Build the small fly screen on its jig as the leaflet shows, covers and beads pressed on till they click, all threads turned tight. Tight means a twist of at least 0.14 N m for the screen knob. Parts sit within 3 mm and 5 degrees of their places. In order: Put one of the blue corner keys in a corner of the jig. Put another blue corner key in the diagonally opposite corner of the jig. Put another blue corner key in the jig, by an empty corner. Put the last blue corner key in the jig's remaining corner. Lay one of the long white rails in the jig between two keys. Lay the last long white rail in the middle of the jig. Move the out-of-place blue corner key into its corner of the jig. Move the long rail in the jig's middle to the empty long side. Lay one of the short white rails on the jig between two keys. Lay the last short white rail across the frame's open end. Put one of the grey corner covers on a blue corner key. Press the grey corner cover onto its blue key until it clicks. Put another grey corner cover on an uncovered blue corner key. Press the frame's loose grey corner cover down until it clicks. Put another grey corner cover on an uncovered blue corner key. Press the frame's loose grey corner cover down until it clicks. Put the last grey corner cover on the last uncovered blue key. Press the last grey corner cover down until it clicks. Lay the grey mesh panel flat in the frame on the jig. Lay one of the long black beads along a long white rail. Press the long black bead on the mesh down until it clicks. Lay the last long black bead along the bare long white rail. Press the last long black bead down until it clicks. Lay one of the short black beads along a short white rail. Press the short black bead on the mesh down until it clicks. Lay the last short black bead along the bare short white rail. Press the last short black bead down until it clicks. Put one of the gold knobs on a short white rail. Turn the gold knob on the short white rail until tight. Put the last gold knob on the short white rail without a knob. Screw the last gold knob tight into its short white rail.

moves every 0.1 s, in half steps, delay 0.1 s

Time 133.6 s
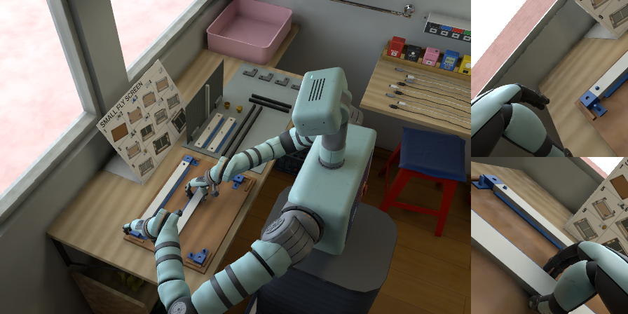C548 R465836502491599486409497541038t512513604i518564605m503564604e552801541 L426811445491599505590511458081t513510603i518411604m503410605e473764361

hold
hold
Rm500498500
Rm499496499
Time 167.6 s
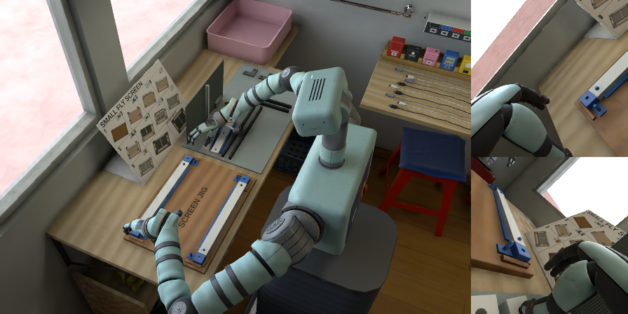C548 R463831568458589480419454464050t517504604i518567605m503567605e553755576 L426811445491599505590510458081t513510603i518411604m503410605e473764362

Rt499506500
Rt501506500
hold
R502494500 L504498502t500498501i500502501m500503500
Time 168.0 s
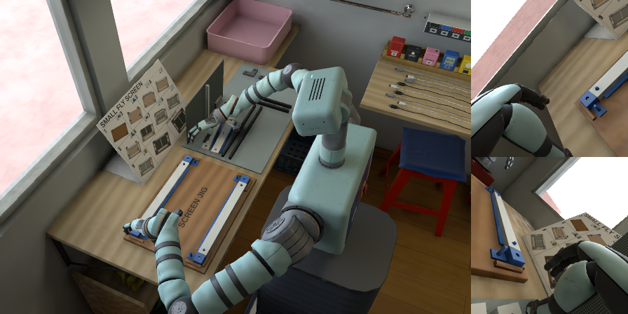C548 R463828568458589480419454464046t512509604i518567605m503567605e554753577 L426810445491599505590511458081t513510603i518411604m503410605e473764361

R510476496 L520504518500498498500t500492501i500508501m500508500
R516458492500504498500t500499500i500502500m500502500 L538512538498498498500t500489501i500511501m500512500
R524458488502516494500 L556518556498496496500t500488500i500512500m500512500
R530468484504526490500 L570522568498494494500t500488500i500511500m500512500
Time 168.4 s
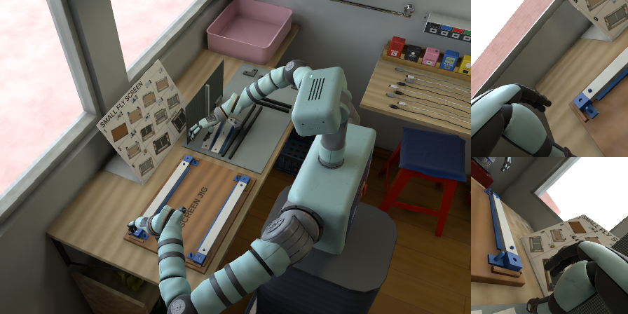C548 R464823567458589481418454465044t512510604i518567605m503567605e557749579 L430812449492600504591509459072t513503605i518419606m504418605e472767365

R534476480504530488500 L576524574496496494500t500489500i500510500m500511500
R536480476502532486500 L574526574496496494500t500486500i500509500m500506500
R536484478502532484500 L572526572498494494500t500498500i500501500m500501500
R536484482504532486500e552550496 L568524568498496494500t500495500i500504500m500502500e506538580
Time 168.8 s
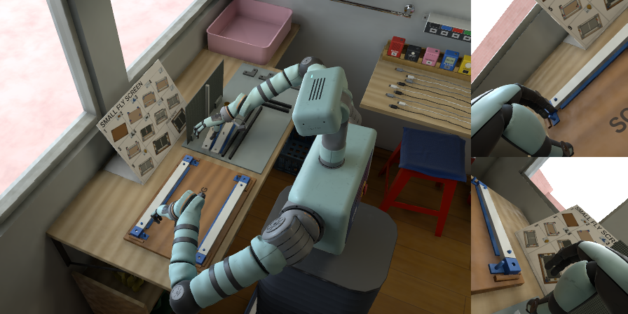C548 R471818563464593492409463483046t512510604i518569605m503569605e572751582 L446818465496600502593504463045t513489605i518432606m504431605e471778380

R536482482502532486500e538540494 L558518556498496496500t500502500i500500499e506528568
R534482482500532486500 L544514542500496496500i500501500
R534484480500532486500 L526508522i500499500
R534486480500532486500 L508500506
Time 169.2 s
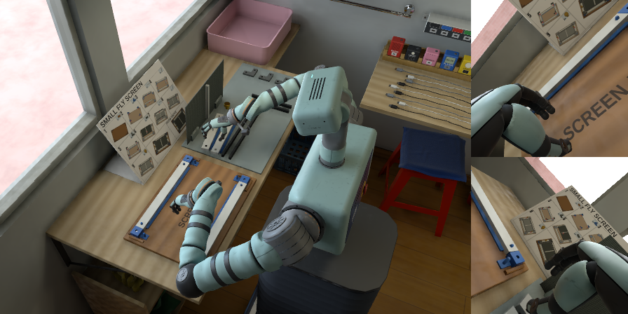C548 R480815560474596500404474506046t512510604i518569605m503569605e581760581 L459823478500600500594500466042t513488605i518434605m504433605e473785395

R534486480500532486500 L502498498
R534486480498532486500
R534486482498530486500
R530488484498526488500
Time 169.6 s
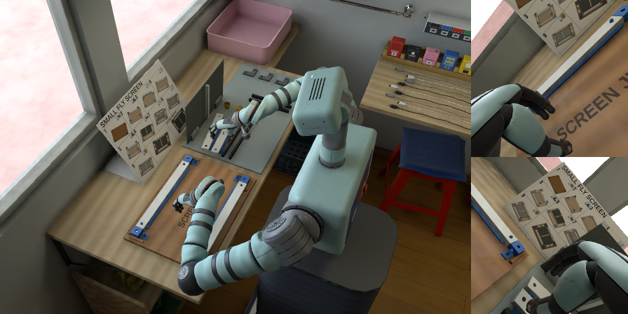C548 R487813556484599504406484530046t512510604i518569605m503569605e582761581 L460824479500600500594500466043t513489605i518433605m504433605e473786396

R518492490498516492500
hold
hold
hold
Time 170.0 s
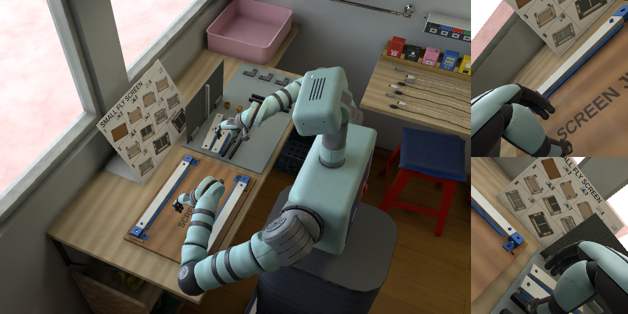C548 R492811554491599504410490542046t512510604i518569605m503569605e581762581 L460824479500600500594500466043t513489605i518433605m504433605e473786396

hold
hold
R500496496 L500498496
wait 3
B500498500
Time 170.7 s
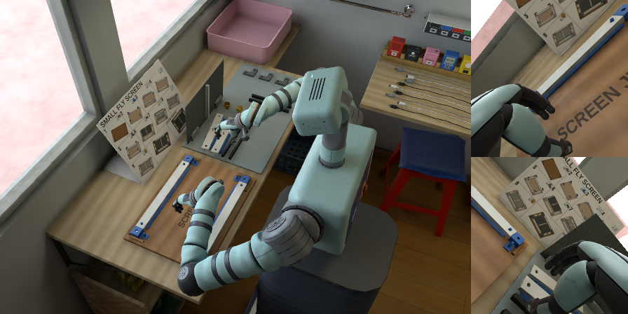C548 R491811554491599504410490542046t512510604i518569605m503569605e580762580 L460824479500600500594500466043t513489605i518433605m504433605e473786396

B501492500
B503483500
R502500504 B504474499
B505465499
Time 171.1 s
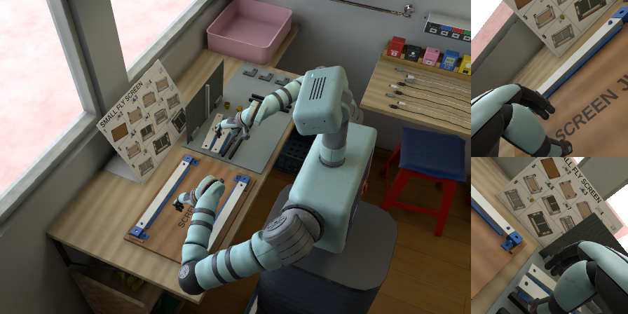C548 R492811556491599505410490542046t512510604i518569605m503569605e581762584 L460824481500600501594500466043t513489605i518433605m504433605e474786399

B507457499
B508451499
B508445499
B509440499
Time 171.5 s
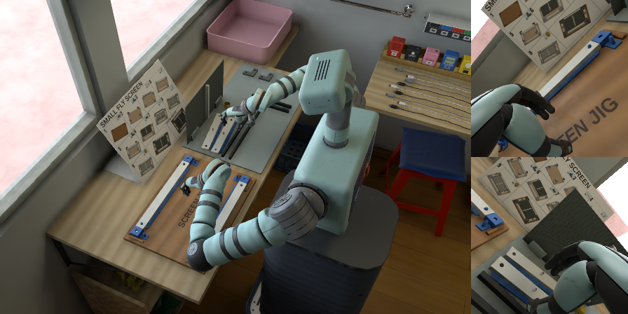C548 R498811575491599504410490542046t512510604i518569605m503569605e587762602 L466824500500600501594500466043t513489605i518433605m504433605e479786418

B510437499
B510434499
B510432499
B511432499
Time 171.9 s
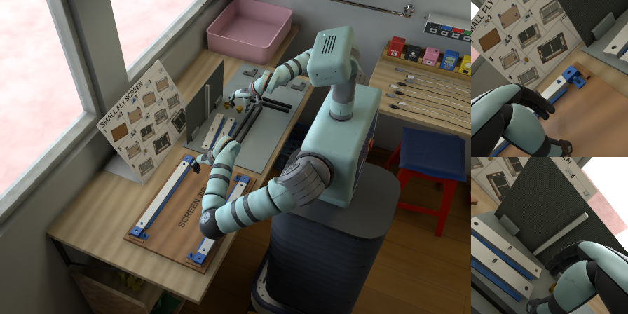C548 R505811598491599505410490542046t512510604i518569605m503569605e595762628 L472824523500600501594500465043t513489605i518433605m504433605e487786444

B511434499
B510436499
L500498496500500500500 B509439499
L502496494 B508444499
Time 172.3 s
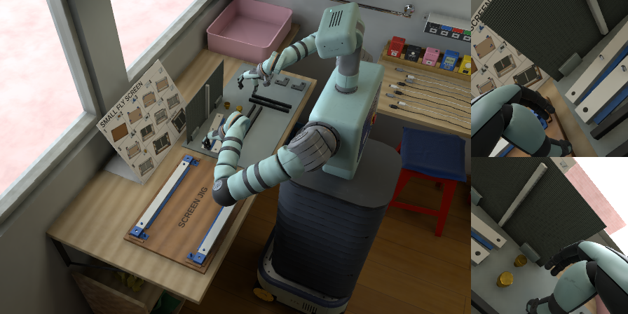C548 R513812628491599504410490543046t512510604i518569605m503569605e604762657 L481824553500600500594500465043t513489605i518433605m504433605e495786473

B507450499
B507457499
B506465499
B504472499
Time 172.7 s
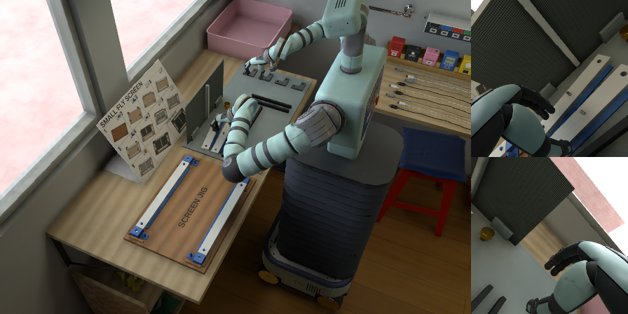C548 R522812653491599504410490543046t512510604i518569605m503569605e610762679 L489823579500600500594500465043t513489605i518433605m504433605e501786495

L498498494 B503481500
B502490500
hold
hold
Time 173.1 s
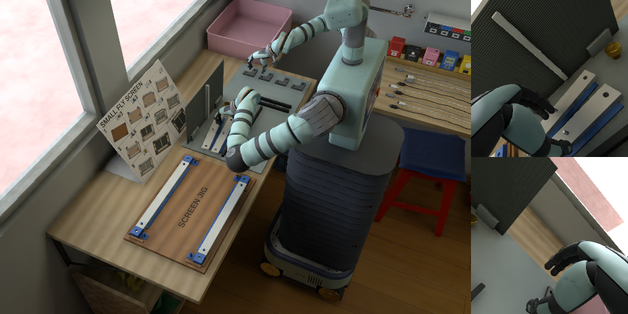C548 R524812662491599504410490543046t512510604i518569605m503569605e613762687 L491824588500600500594500465043t513489605i518433605m504433605e504786504

hold
hold
hold
hold
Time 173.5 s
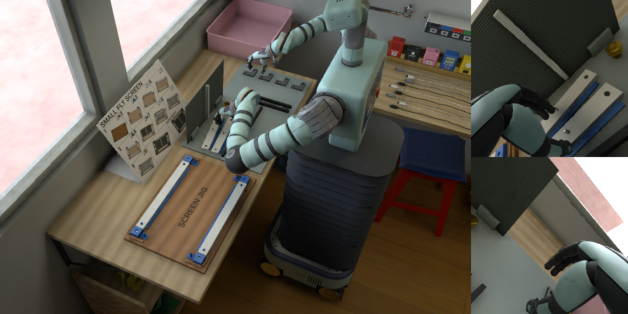C548 R524811661491599505410490543046t512510604i518569605m503569605e613762687 L491824587500600500594500465043t513489605i518433605m504433605e504786504

hold
hold
hold
L476498504
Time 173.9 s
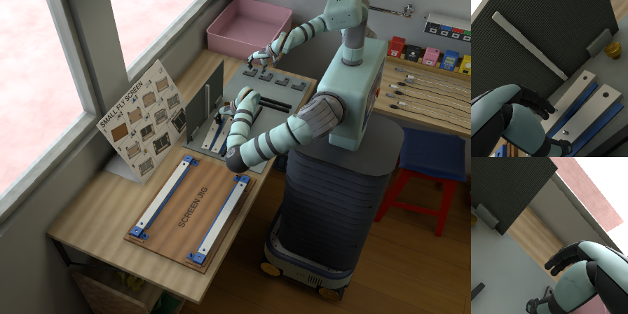C548 R524811662491599504410490543046t512510604i518569605m503569605e613762687 L491824587500600500594500465043t513489605i518433605m504433605e504786505

L452498510500498500500
L440502514
L438508514500498500500
L456516508
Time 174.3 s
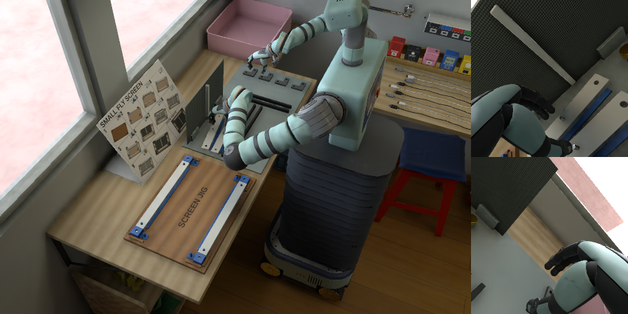C548 R524811662491599504410490543046t512510604i518569605m503569605e613762687 L483824590501600500594499466043t513489605i518433605m504433605e502783506

L478522504
L492514500
hold
hold
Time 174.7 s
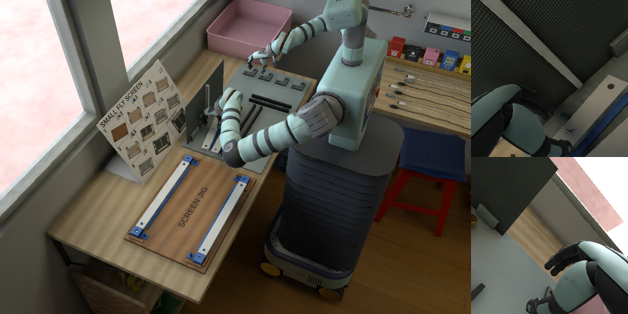C548 R524811662491599504410490543046t512510604i518569605m503569605e613762687 L476828591501600500594499466043t513489605i518433605m504433605e502783508

hold
L502518498502500502500
L504538500
L504538500e506508504
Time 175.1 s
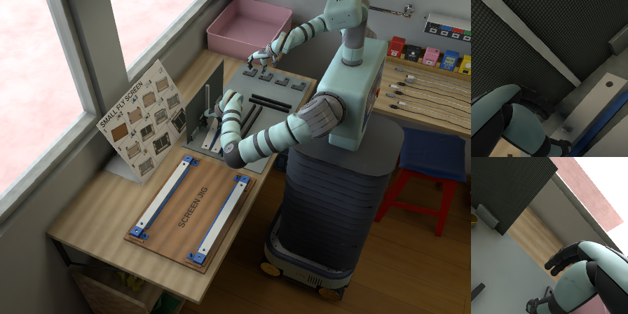C548 R524811662491599504410490543046t512510604i518569605m503569605e613762687 L476830591500600500594500466043t513489605i518433605m504433605e502784508

L502528498
L500514498
hold
hold
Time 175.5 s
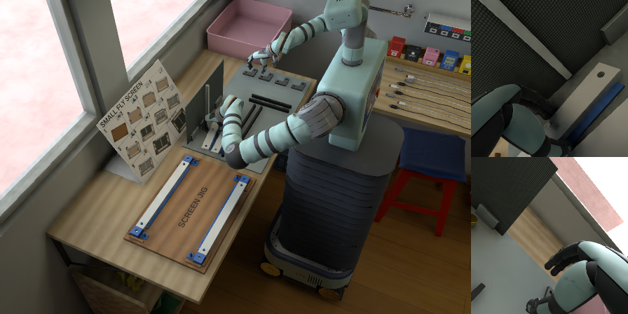C548 R524811662491599504410490543046t512510604i518569605m503569605e613762687 L476837592500600500594501466043t513489605i518433605m504433605e503785509

hold
Lt500495500i500505500m500505500
hold
Lt500495500i500505500m500505500
Lt500495500i500505500m500505500
Lt500501500i500505500m500505500
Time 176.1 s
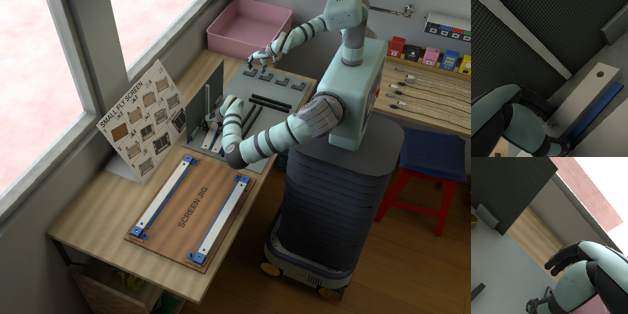C548 R524811662491599504410490543046t512510604i518569605m503569605e613762687 L476837592500600500594501466035t513485605i518438605m504438605e503785509

Li500501500m500505500
Lt500493499i500503499m500501499
Lt501486498i500505499m500501499
Lt501482496i500509498m500503498
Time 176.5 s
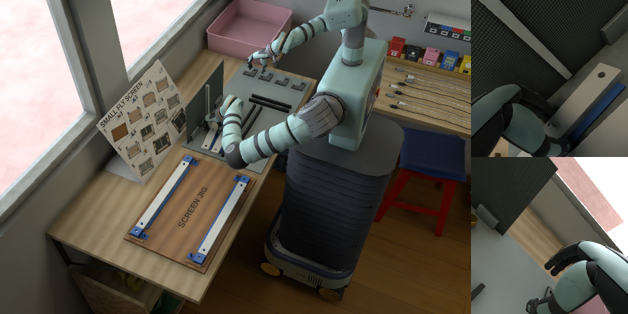C548 R524811662491599504410490543046t512510604i518569605m503569605e613762687 L476837592500600500594501466033t513486605i518440605m504441606e503785509

Lt501487497i500508498
L500484496t501486497i499511498m500506499
L500460494500498500500
L496444478500492500500
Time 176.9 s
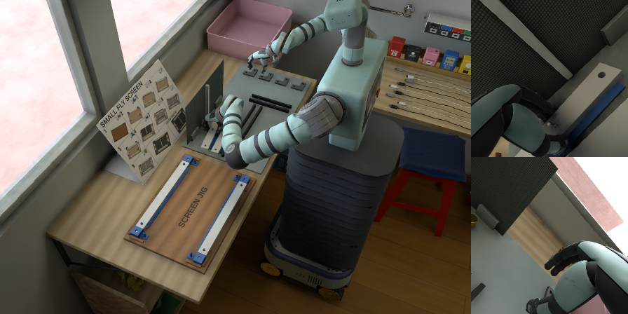C548 R524811662491599504410490543046t512510604i518569605m503569605e613762687 L476836591500600500594501466027t513481604i518441605m504441605e503785508

L490438450500480500500i500510497m500505498
L484448424500474500500
L480470406500472500500e500488436
L478486398500470500500e504486430
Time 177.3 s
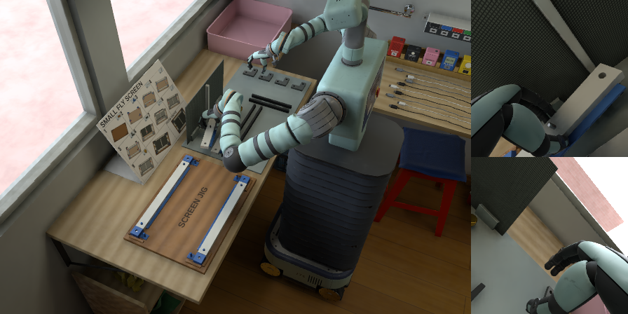C548 R524811662491599504410490543046t512510604i518569605m503569605e614762687 L474824582499600501598501478027t513482604i518442605m503442605e502783501

L476494396500470498500e510488430
L476496396500470498500e512488430
L478496396498470500500e514484432
L478496398498470500500
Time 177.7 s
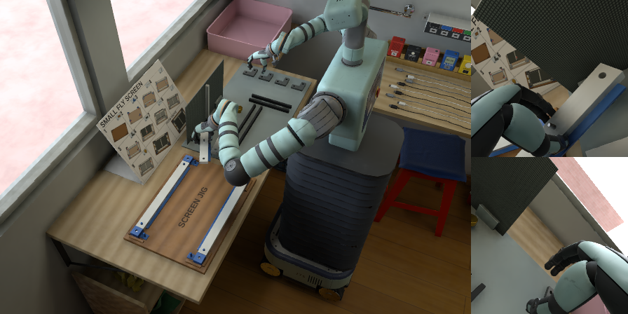C548 R524811662491599504410490543046t512510604i518569605m503569605e613762687 L468823560500600501600500500027t513482604i518442605m503442605e504780485

L478496398498470500500
L478496398498470500500
L478496398500470500500
L478496398500472500500
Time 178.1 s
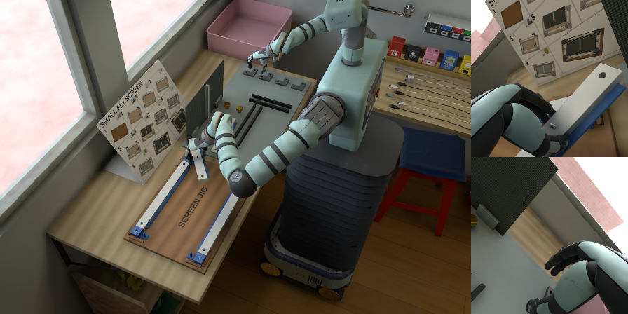C548 R524811662491599504410490543046t512510604i518569605m503569605e613762687 L464823540500600501598500520027t513482604i518442605m503442605e508775470

L478494400498472500500e518462450
L476494400498470500500
L478496400498470500500
L478494400498470500500
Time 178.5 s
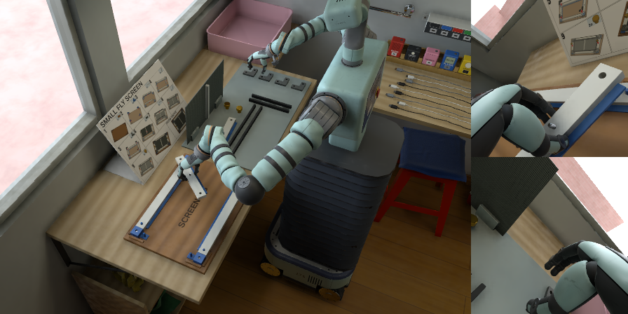C548 R524811662491599504410490543046t512510604i518569605m503569605e613762687 L458822515500600501590500544027t513482605i518442605m503442605e513767458

L478494398500472500500
L478496398500472500500
L478496400498470500500
L478494400498470500500
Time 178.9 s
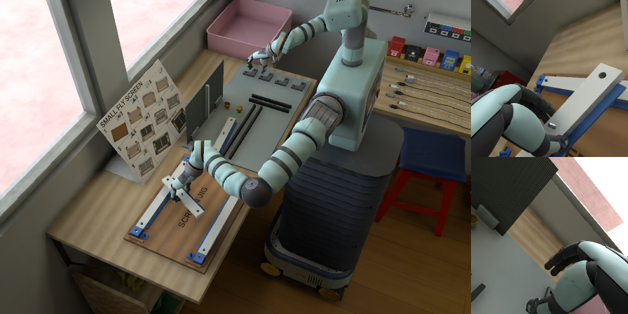C548 R524811662491599504410490543046t512510604i518569605m503569605e613762687 L452822492500600501578499562027t513482605i518442605m503442605e518760451

L478494400498472502500
L480496400498472502500
L480496402500472500500
L482504412500474500500
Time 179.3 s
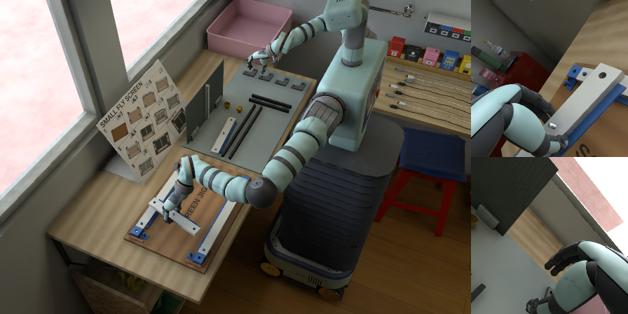C548 R524811662491599505410490543046t512510604i518569605m503569605e613762687 L447821470500600500562500578027t513482605i518442605m503442605e521755447

L484514426498478500500
L490522448498484500500
L496528476
L500522492
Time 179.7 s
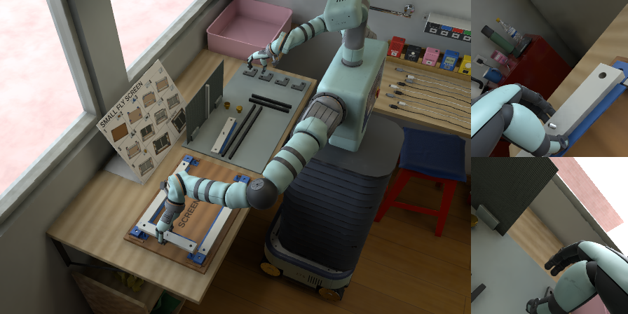C548 R524811662491599505410490543046t512510604i518569605m503569605e613762687 L443825454501600501548499588027t513482605i518442605m503442605e521756447

L502510500
hold
hold
hold
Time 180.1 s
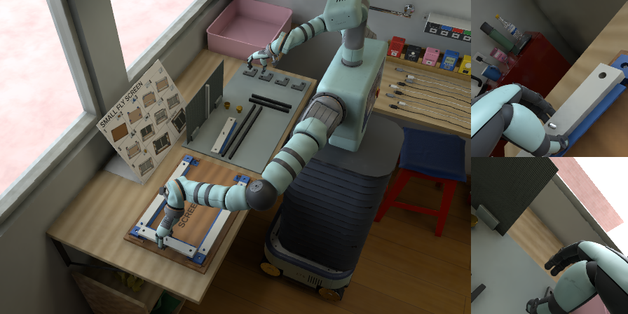C548 R524811662491599505410490543046t512510604i518569605m503569605e613762687 L443828452500600500548500588027t513482605i518442605m503442605e520759448

hold
hold
L502494504t500485496m500504499
hold
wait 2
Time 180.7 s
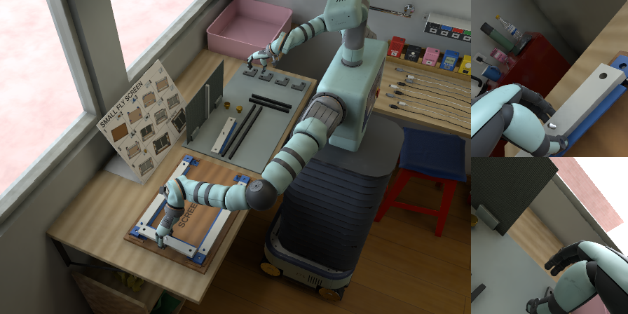C548 R524811662491599505410490543046t512510604i518569605m503569605e613762687 L443828453500600500548500588027t512482604i518442605m503442605e520759448

L502494498502496502500
L500492498504492502500
L500492500504494500500
hold
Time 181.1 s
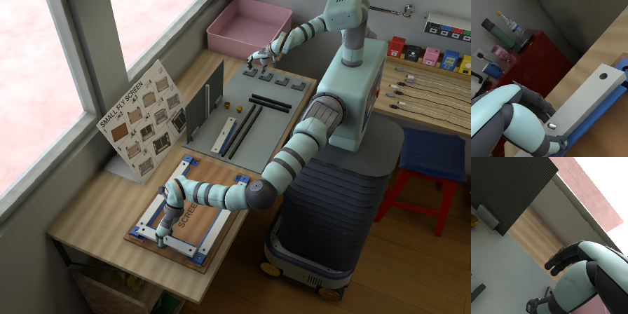C548 R524811662491599505410490543046t512510604i518569605m503569605e613762687 L442828453500600502545498589027t512482604i518442605m503442605e520759448

hold
hold
L502498500498498500500
L502500498
L502504500
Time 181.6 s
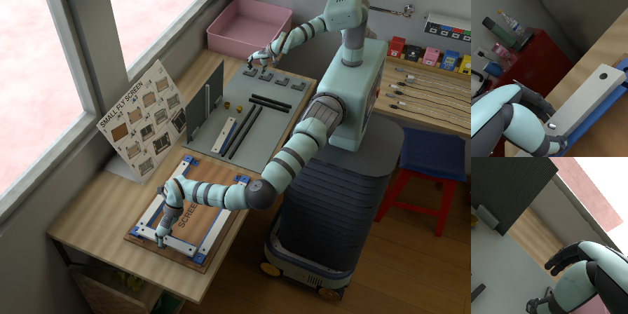C548 R524811662491599505410490543046t512510604i518569605m503569605e613762687 L442828453500600502544498590027t512482604i518442605m503442605e520759449

L502506500
L502506500t502485497
L502506500500498500500
L504506500
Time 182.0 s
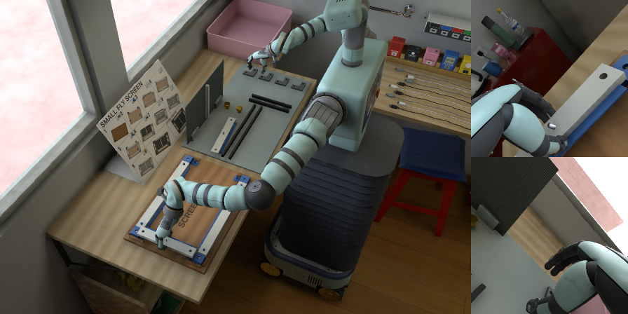C548 R524811662491599505410490543046t512510604i518569605m503569605e613762687 L442830453500600502544499590027t512482604i518442605m503442605e520760449

L504504500500500500500
L502506500
L502506500
L502506500
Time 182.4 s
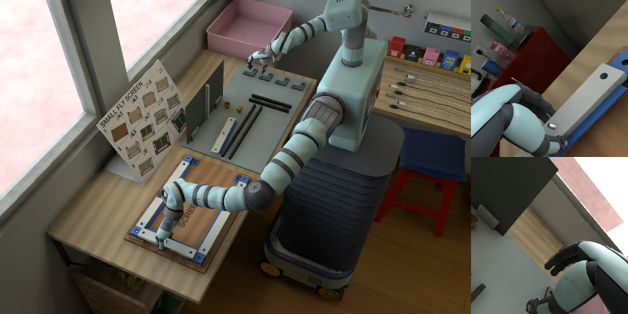C548 R524811662491599505410490543046t512510604i518569605m503569605e613762687 L442832453500600502543498590027t512482604i518442605m503442605e519762450

L502506500
L502504500
L502504502
L502504502
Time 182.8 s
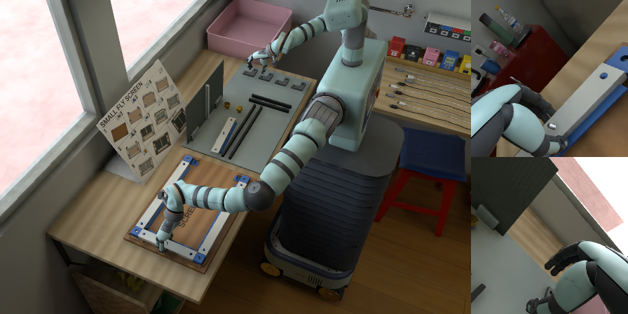C548 R524811662491599505410490543046t512510604i518569605m503569605e613762687 L442834452500600502543498590027t512482604i518442605m503442605e519763451

Lt503485497
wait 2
Lt502492498i500505499m500502499
Lt499500500i500500501m500501500
Lt500501500i500499500m500499500
Lt500502500i500498500m500498500
Lt500502500i500498499m500497500
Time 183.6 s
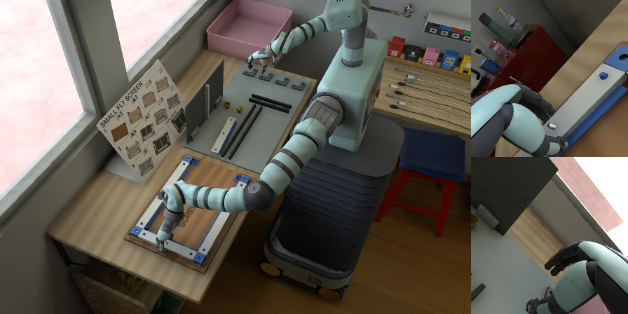C548 R524811662491599505410490543046t512510604i518569605m503569605e613762687 L442835453500600502543498590030t512483604i518441606m503441605e519764451

Lt500503500i500497500m500497500
Lt501506500i500494500m500494500
hold
Lt501503500
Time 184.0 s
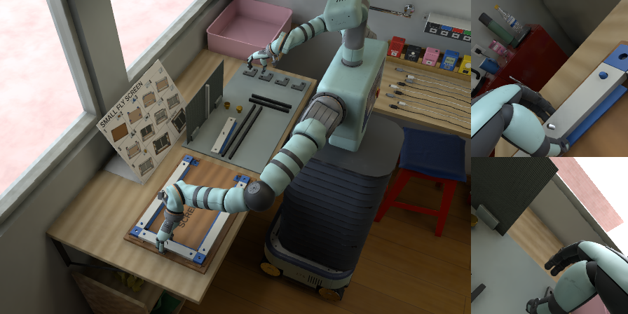C548 R524811662491599505410490543046t512510604i518569605m503569605e613762687 L442835453500600502543498590037t512486604i518437605m503437605e519764451

Lt501500500
hold
Lt500499500
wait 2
L502492500
L502486500
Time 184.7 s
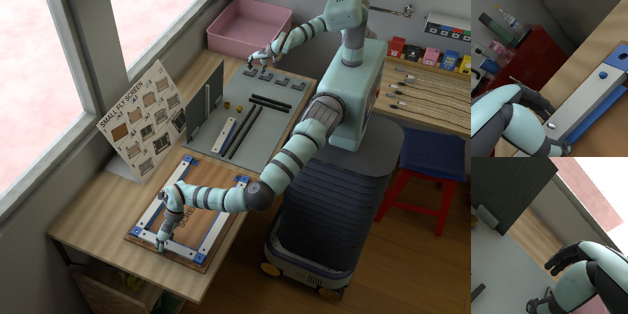C548 R524811662491599505410490543046t512510604i518569605m503569605e613762687 L442835453500600502543498590042t513489604i518434605m503434605e519764451

L502476500
L502464500
L508460516500504500500
L520466548500514500500
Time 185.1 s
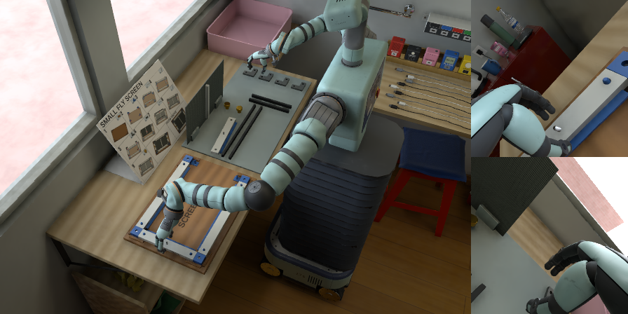C548 R524811662491599505410490543046t512510604i518569605m503569605e613762687 L442830452500600502543499590042t513488604i518434605m503434605e519761450

L528474574500524500500t500502500i500497500m500498500e502478492
L534484594500530500500
L538492602500534500500m500498500
L538496606500536500500
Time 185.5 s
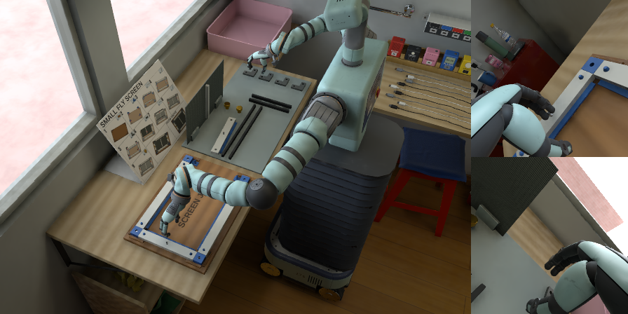C548 R524811662491599505410490543046t512510604i518569605m503569605e613762687 L447825467500600501557499582045t512489604i518432605m503432605e521757448

L538496606500536498500
L538496606502534498500
L536496606502534500500
L536496606500536500500
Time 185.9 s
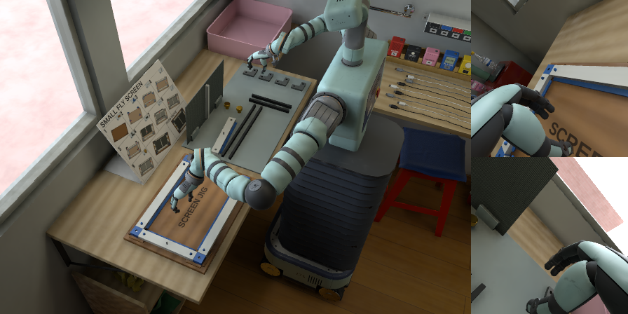C548 R524811662491599505410490543046t512510604i518569605m503569605e613762687 L455825490501600501577499564046t512490604i518431605m503432605e519760449

L538496604500536500500
L538496604502536500500
L538496604502534500500
L538496602500534500500
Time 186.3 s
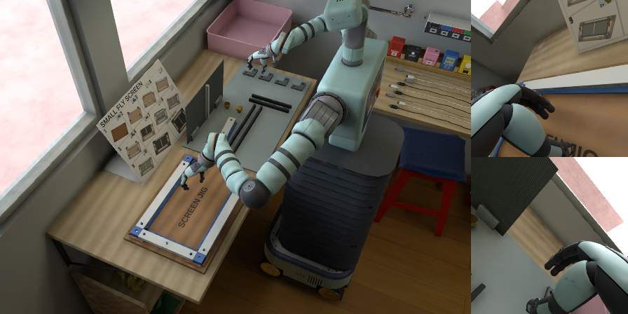C548 R524811662491599505410490543046t512510604i518569605m503569605e613762687 L463825514500600500591500541046t512490604i518431605m503431605e516768456

L536496602500536500500e474532550
L536496604502536500500e474530556
L538496604502534500500e476532560
L538494602500534500500
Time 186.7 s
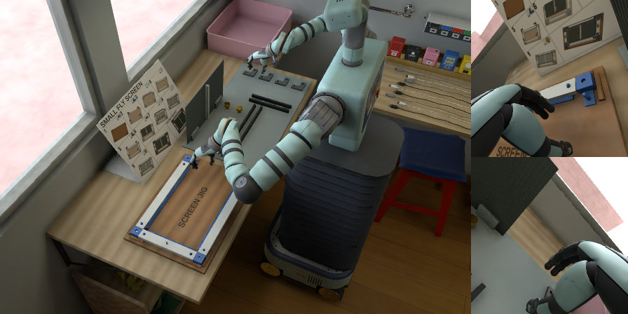C548 R524811662491599505410490543046t512510604i518569605m503569605e613762687 L470825534500600500598500519046t512490604i518431605m503431605e511776467

L538496602500536500500
L538496602502536500500
L538496602502534500500
L536496602502534500500e482510576
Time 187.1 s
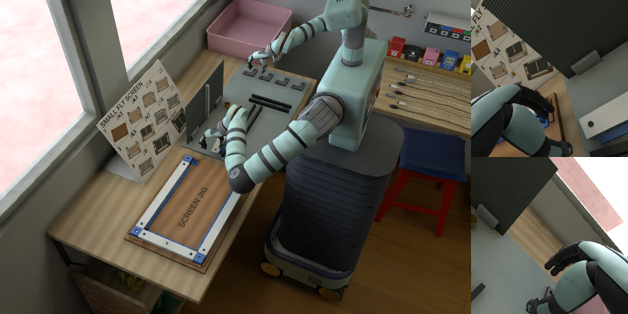C548 R524811662491599505410490543046t512510604i518569605m503569605e613762688 L479824560500600499599500489046t512490604i518431605m503431605e506782482

L534500594502532500500
L530504582502528500500
L524512560502522500500
L514520536502512500500
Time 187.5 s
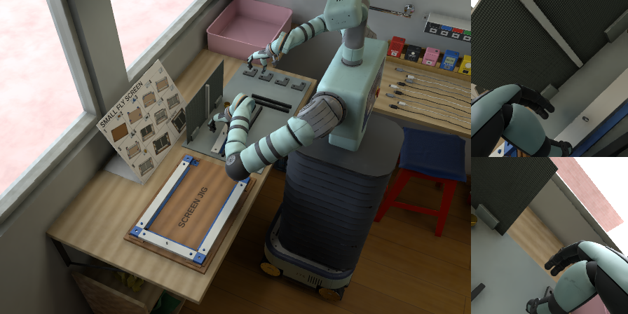C548 R524811662491599504410490543046t512510604i518569605m503569605e613762687 L486825581500600500594500465046t512490604i518431605m503431605e504785498

L508520516
L504508504500502500500
hold
hold
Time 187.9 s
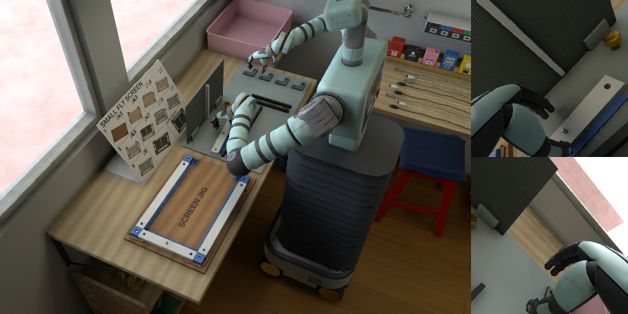C548 R524811662491599504410490543046t512510604i518569605m503569605e613762687 L488829586500600500592500460046t512490604i518431605m503431605e505787502

hold
hold
L500498496
L500498494
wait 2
